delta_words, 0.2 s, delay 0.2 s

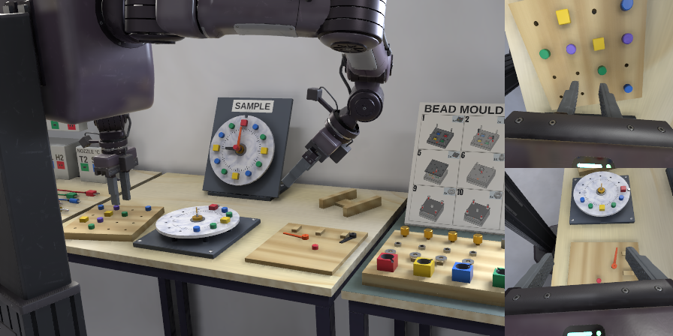R 70 382 1296, -64 72 27, 40 0 92, 110. L -368 494 1551, 0 100 0, 50 0 87, 30. Base. Camera 571, -2 27 96, 100 7 0

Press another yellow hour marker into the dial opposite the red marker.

R right 0 L left 46 down 17 away 39 ccw 15 B500500500
